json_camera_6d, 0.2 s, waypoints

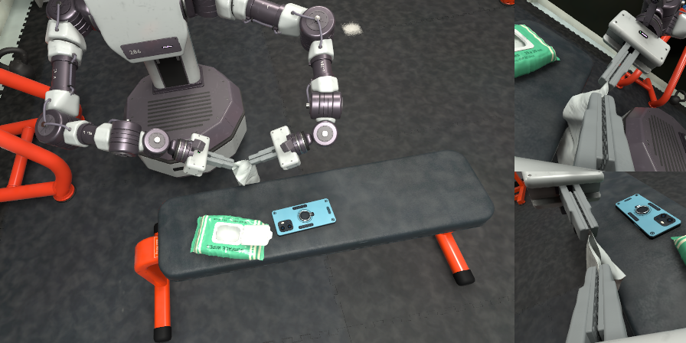R -65 -18 979, 91 25 33, -5 85 -52, 1. L -26 -28 966, -92 33 20, -28 -93 25, 2. Camera 1301, -7 -53 -85
{"right": {"position": [-0.065, -0.018, 0.979], "rotation": [0.412, -0.455, -0.789, -0.049, 0.854, -0.518], "gripper": 0.001}, "left": {"position": [-0.026, -0.028, 0.966], "rotation": [-0.264, -0.179, -0.948, -0.277, -0.927, 0.252], "gripper": 0.002}}

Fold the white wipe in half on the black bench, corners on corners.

{"right": {"position": [-0.064, 0.001, 0.975], "rotation": [0.458, -0.408, -0.790, -0.128, 0.849, -0.513], "gripper": 0.000}, "left": {"position": [-0.022, -0.007, 0.964], "rotation": [-0.265, -0.005, -0.964, -0.332, -0.938, 0.096], "gripper": 0.001}}
